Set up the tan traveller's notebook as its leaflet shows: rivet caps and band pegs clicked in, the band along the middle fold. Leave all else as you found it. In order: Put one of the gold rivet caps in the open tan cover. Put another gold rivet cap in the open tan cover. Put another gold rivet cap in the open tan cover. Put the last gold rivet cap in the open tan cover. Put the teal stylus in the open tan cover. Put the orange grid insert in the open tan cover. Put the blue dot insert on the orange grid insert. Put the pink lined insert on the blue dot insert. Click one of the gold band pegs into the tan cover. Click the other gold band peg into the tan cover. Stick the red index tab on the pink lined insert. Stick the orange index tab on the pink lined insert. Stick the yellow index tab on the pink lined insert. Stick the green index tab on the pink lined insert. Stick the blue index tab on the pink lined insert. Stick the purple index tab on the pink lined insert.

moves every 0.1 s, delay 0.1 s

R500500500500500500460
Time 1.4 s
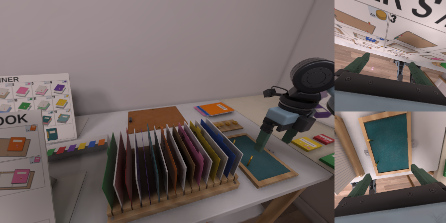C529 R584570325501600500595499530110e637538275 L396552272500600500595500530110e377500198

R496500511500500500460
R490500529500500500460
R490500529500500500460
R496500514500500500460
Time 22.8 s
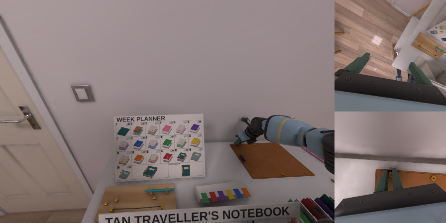C529 R610638396488593535594500533013e614559305 L392555285501600500595499530110e380497210

hold
hold
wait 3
R500499501
hold
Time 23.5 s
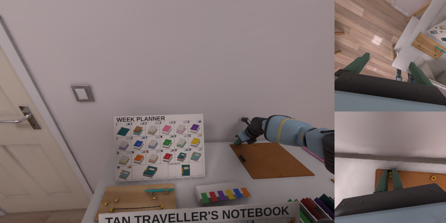C529 R610638396488593535594500533013e614559305 L392555285501600500595499530110e380497210

R499499500
hold
R500499500500500500511
hold
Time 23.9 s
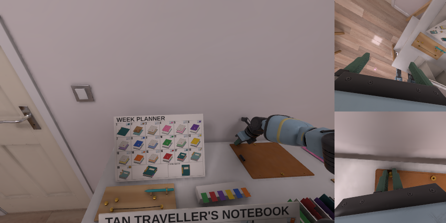C529 R610637396488593535594500533017e614559305 L392555285501600500595499530110e380497210

hold
hold
R500496500e500493500
R500486500
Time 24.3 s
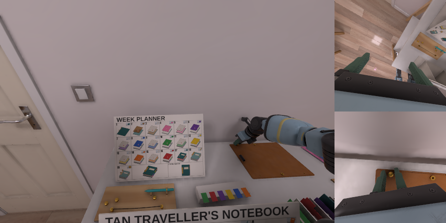C529 R610637396488593535594500533024e614558305 L392555285501600500595499530110e380497210

R492482493
R478488480500499500500
R468493472500498500500
R463494467499497499500
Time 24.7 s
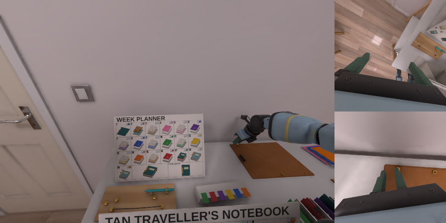C529 R601631389488593535594499534024e621551299 L392555285501600500595499530110e380497210

R460494465499497499500
R459493465499497500500
R458493465499497500500e508492491
R459493465499497500500e505492494
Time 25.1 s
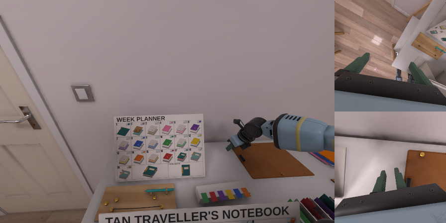C529 R583628374487593534592498539024e627547294 L392555285501600500595499530110e380497210

R459493465498497500500
R459494465498497499500
R459494465499497499500
R459493465499497500500
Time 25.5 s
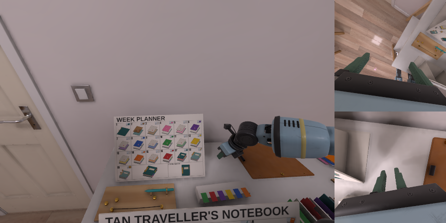C529 R565625358487594533591498542024e627546293 L392555285501600500595499530110e380497210

R458494467499497500500e490493511
R456496470499495499500
R454498474498492498500
R451501478497488498500
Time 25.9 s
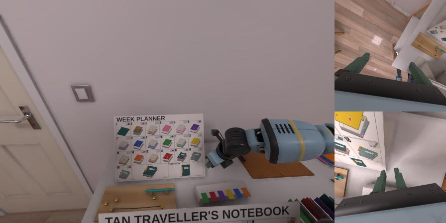C529 R548622346486594531588497548024e622544298 L392554285501600500595499530110e380497210

R449503482497485498500e464494528
R448504484498484498500e458493528
R448504485498484497500e455497526
R448504485497484497500e454499523
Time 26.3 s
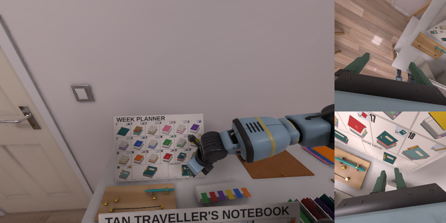C529 R522624337484596523573496568024e601542313 L392555285501600500595499530110e380497210

R448504485497484498500e451499520
R449505485498485498500e453500516
R448504485498486499500e451502513
R447503486499488499500e450503509
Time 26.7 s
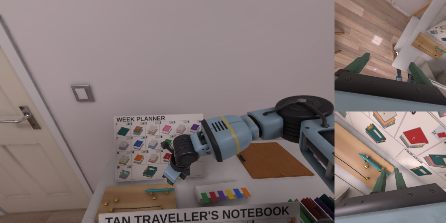C529 R499626331482597516555497584024e579542320 L392554285500600500595499530110e380497210

R448505487499490499500e451507506
R447503488499490501500e453508503
R448506486499491500500e452510500
R447503488499491500500e451508496
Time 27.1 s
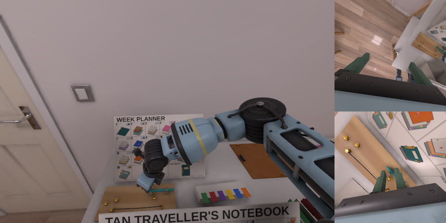C529 R478628325481598511543498590024e563544322 L392555285501600500595499530110e380497210

R448504488499491500500e452510493
R448505487499491501500e453512490
R447504488500491501500
R447504488500491500500
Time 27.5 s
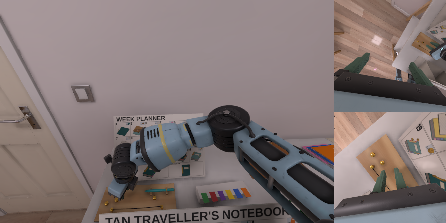C529 R455630320480598507530499595024e541549319 L392555285501600500595499530110e380497210

R453504488499492500500
R473502493500495501500
R493501499
hold
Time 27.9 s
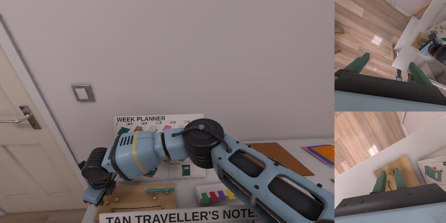C529 R439631316480598504520500598024e524555312 L392555285501600500595499530110e380497210

R501500501
hold
hold
hold
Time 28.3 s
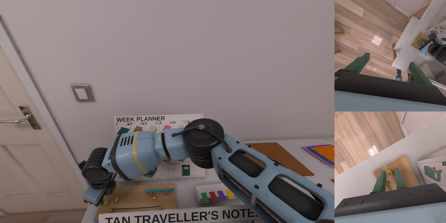C529 R439631316479598505520500598024e524555312 L392555285501600500595499530110e380497210

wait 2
R502508498
R503516497499500499500e500505499
R502517498
R500512499500500500500
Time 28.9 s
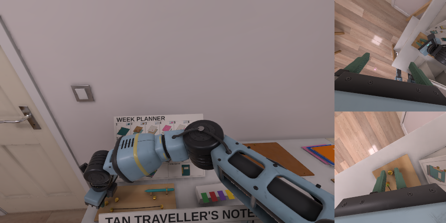C529 R440635315480598504520500598024e524556311 L392555285501600500595499530110e380497210

R500507500
hold
R501502500
hold
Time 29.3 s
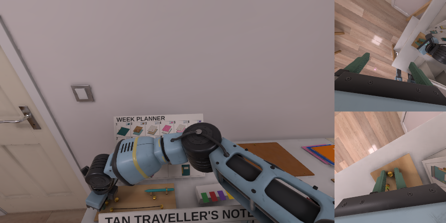C529 R440637315480598504520500598024e523558311 L392554285501600500595499530110e380497210

hold
R500500500
R500498500
hold
hold
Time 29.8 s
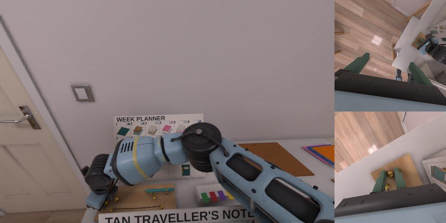C529 R440637315480598504520500598024e523558311 L392554285501600500595499530110e380497210

hold
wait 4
R501500500500500500476
hold
hold
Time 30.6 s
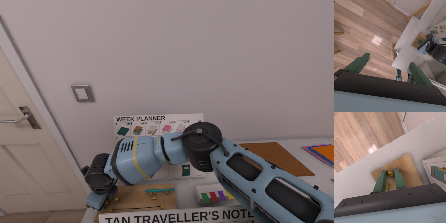C529 R440637315480598504520500598015e524557311 L392554285501600500595499530110e380497210

hold
R503494501500499500500
R510483502500497500500
R524480505500493499500
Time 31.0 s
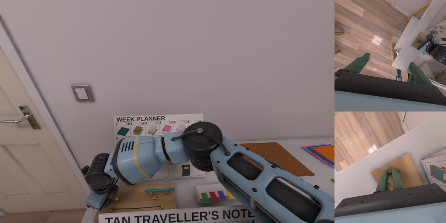C529 R441636315480598504520500598013e524557312 L392554285501600500595499530110e380497210

R541486509500489499500e538485517
R552491512500486499500e549486518
R555494512500485499500e550489514
R555494511500485498500e550491510
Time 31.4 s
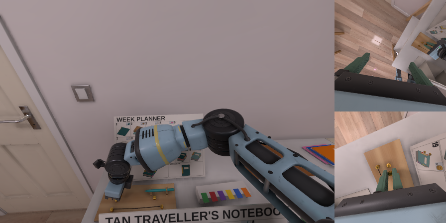C529 R460629320480598501502499600013e546549320 L392555285501600500595499530110e380497210

R554493511500485498500e549492507
R555495512500485498500e550494504
R554494512500485498500e549494500
R553493511500485498500e549494496
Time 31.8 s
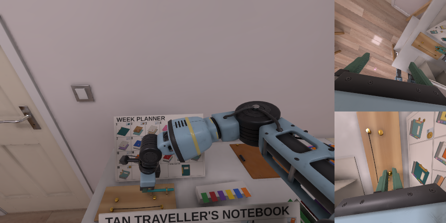C529 R484626325483598498479499598013e568546322 L392555285501600500595499530110e380497210

R554494511500485498500e547495494
R555496510500485499500e547496491
R555497508499484500500e548498487
R555496507499483500500e546499484
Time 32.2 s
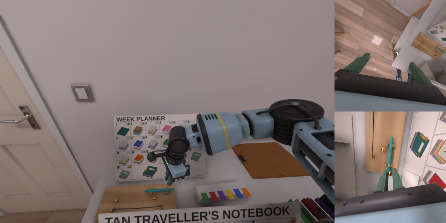C529 R505624329485599494459499591013e585544319 L392555285501600500595499530110e380497210

R554498506499483500500e543501482
R555498507499483500500e543502479
R554497507500484500500e538501478
R556498506500483499500e535501477
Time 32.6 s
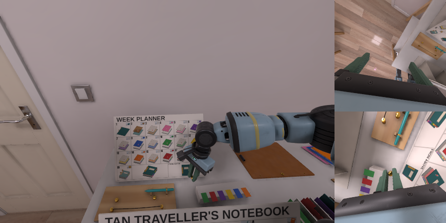C529 R533622332487599489435500576013e609545308 L392555285501600500595499530110e380497210

R555498507500483499500e531502477
R555498507499483500500e529503476
R555499507499483500500e526502476
R554501507500485500500
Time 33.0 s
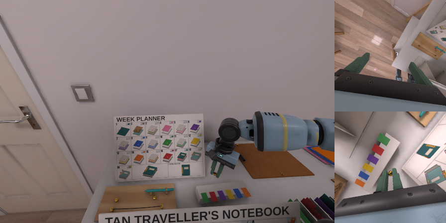C529 R558622335491598485417501556013e623546297 L392555285501600500595499530110e380497210

R554504508500487500500
R554508508499488500500
R554509508499489501500
R554510508499490501500
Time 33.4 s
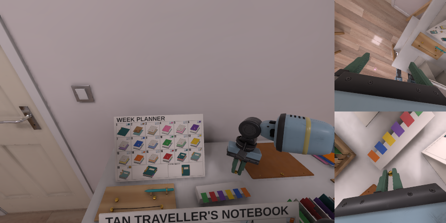C529 R582624338493598482408501539013e631549288 L392555285501600500595499530110e380497210

R554510508500490500500
R552511508500490500500
R547510507500491500500
R535511505500493500500
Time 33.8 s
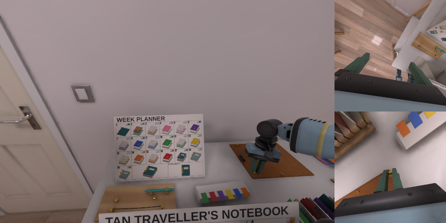C529 R603628341494598480404500527013e634551284 L392555285501600500595499530110e380497210

R519512502e499499503
R506509501
R501503501
R500501500
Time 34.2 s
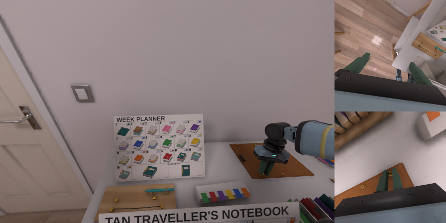C529 R613632342496598480402500521013e634550284 L392555285501600500595499530110e380497210

hold
hold
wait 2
R500506502
R500512503
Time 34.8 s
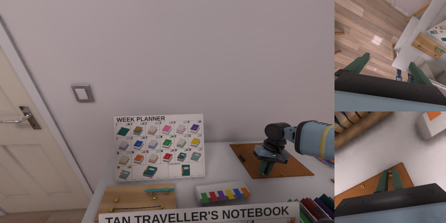C529 R613633343496598480402500521013e633551285 L392555285501600500595499530110e380497210

R500512502
R500509501
R500506500
R500504499
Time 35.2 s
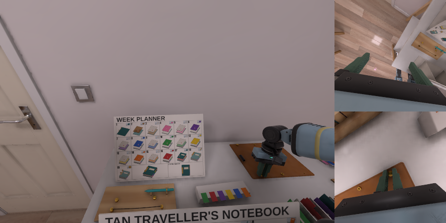C529 R613638343496598480402500521013e632552287 L392555285501600500595499530110e380497210

R500503500
hold
hold
R500503500
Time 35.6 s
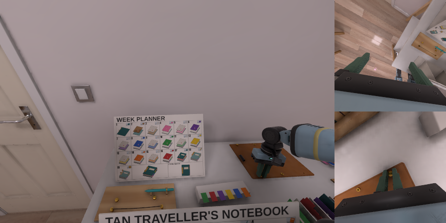C529 R613638343496598480402500521013e632552287 L392555285501600500595499530110e380497210

R500505500
R500508500
R499510500
R500506500
R500501500
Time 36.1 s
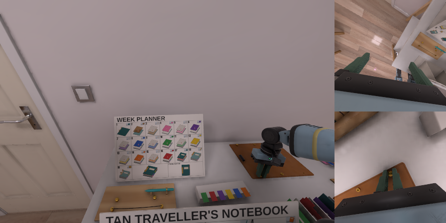C529 R613639344496598480402500521013e632552288 L392555286501600500595499530110e380497210

R500500500
hold
hold
hold
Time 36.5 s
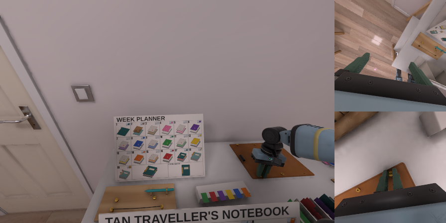C529 R613639343496598480402500521013e632552287 L392555285501600500595499530110e380497210

R499500500500500500511
hold
R500500500
hold
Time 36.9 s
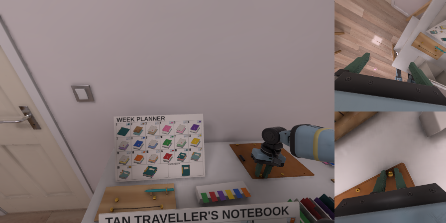C529 R613639343496598480402500521024e632552287 L392555285501600500595499530110e380497210

R500498500
R500490500
R496483500
R477484498500502500500
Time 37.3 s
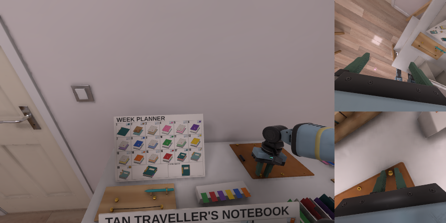C529 R613636343496598480402500521024e632552286 L392555285501600500595499530110e380497210

R457490496500504499500
R448492496501505498500
R447493495501506499500e490494514
R447493495501506499500
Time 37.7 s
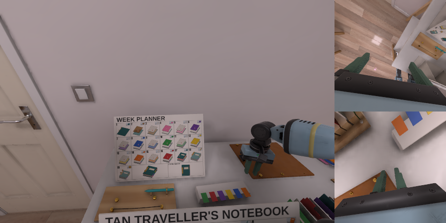C529 R591631342496598482404501528024e630549290 L392555285501600500595499530110e380497210

R448492496501505499500
R448492496501505499500
R447493495501506499500e479494522
R448493496501506499500e476493523
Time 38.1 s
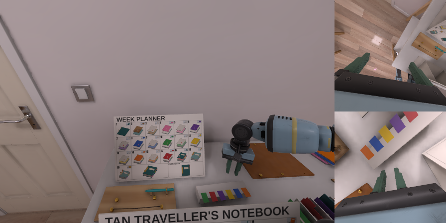C529 R570627340497599484406503535024e624548296 L392554285501600500595499530110e380497210

R448493496500505499500e473494523
R447494495501506499500e470495523
R447497494501507499500e467496523
R449501492501508499500e467499521
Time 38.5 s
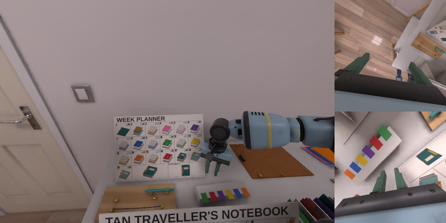C529 R547625338497599486410504544024e612546307 L392555285501600500595499530110e380497210

R448501492502509499500e464499520
R448502491503510499500e462499518
R448503491503510499500e457498517
R447504491502510499500
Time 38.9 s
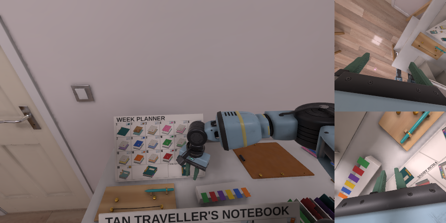C529 R524626334498599490417504556024e596545316 L392555285501600500595499530110e380497210

R449504491502510498500
R448503490502509499500
R449503489502508499500e452502506
R449504488502508499500e450502503
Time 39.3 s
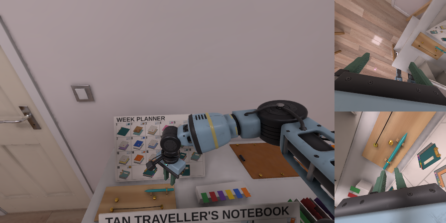C529 R497628329499600493427504569024e569546322 L392555285501600500595499530110e380497210

R449504488502507500500e451504500
R448504488502507500500e451506497
R448503487502507500500e450505493
R448504487502507500500
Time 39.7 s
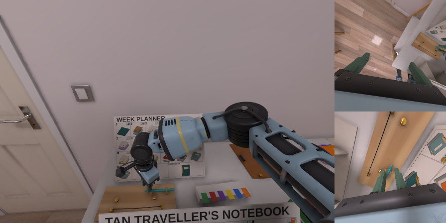C529 R477629325499600496435503576024e553547321 L392555285501600500595499530110e380497210

R449504487502507500500
R450504487502507499500
R452503488502506499500e452506478
R470502493502504500500e471502485
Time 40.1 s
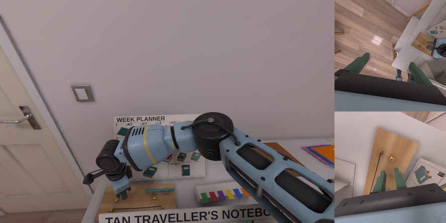C529 R452631318501600499444502583024e525552312 L392555285501600500595499530110e380497210

Re492501496
R501500501
hold
hold
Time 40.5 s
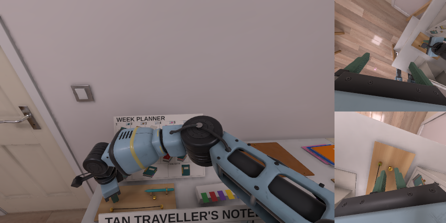C529 R450631318500600500445500584024e522552311 L392555285501600500595499530110e380497210

hold
hold
hold
R500507500
R500514500
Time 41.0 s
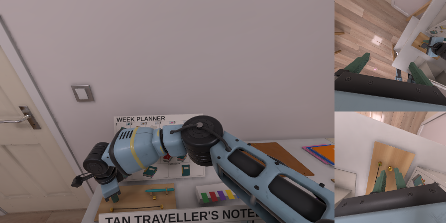C529 R450631318500600500445500584024e523552311 L392555285501600500595499530110e380497210

R500514499
R500511500
R500510500
R500509500
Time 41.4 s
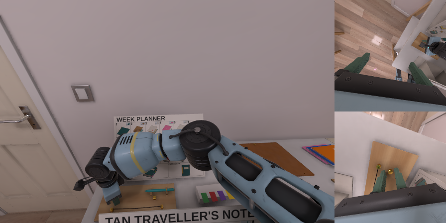C529 R450636318500600500445500584024e522556310 L392555285501600500595499530110e380497210

hold
R500503500
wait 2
R500501500
R500499500
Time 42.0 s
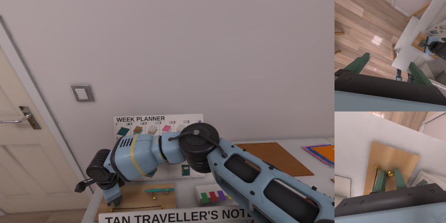C529 R450638318500600500445500584024e522557310 L392555285501600500595499530110e380497210

R500498500
hold
hold
hold
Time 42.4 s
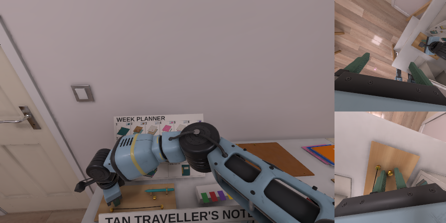C529 R450638318500600500445500584024e522557310 L392555285501600500595499530110e380497210

R500500500500500500476
hold
hold
hold
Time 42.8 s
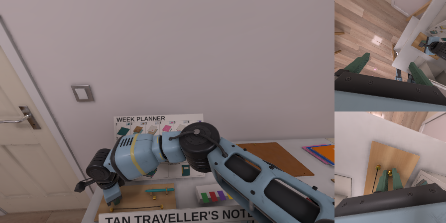C529 R450638317500600500445500584013e522557310 L392555285501600500595499530110e380497210

R501498500
R507489501
R515480502
R532482503e532480516
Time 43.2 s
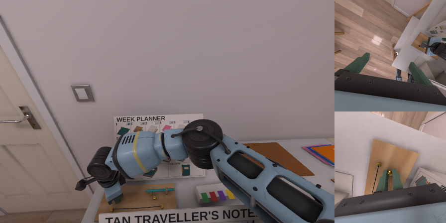C529 R452634318500600500445500584013e524555311 L392555285501600500595499530110e380497210

R548489505e545481519
R555493506e552485518
R555494506e550486513
R554494506
